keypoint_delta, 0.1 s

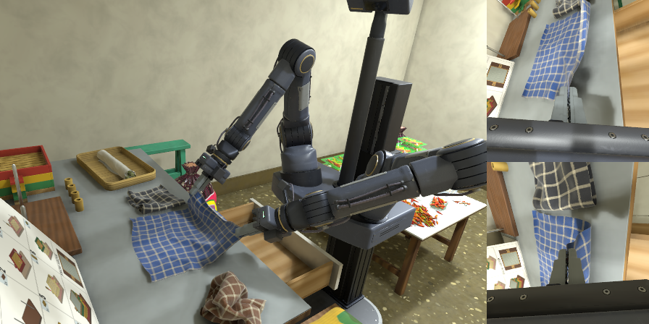R -119 529 976, -57 74 -37, 61 68 42, 2. L 33 521 755, -77 56 30, 63 61 47, 2. Base. Camera 1390, 3 39 92, 100 -7 0

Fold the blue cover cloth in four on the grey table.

R474468490516512496511505494 L491479492492494496498498501 B500500500
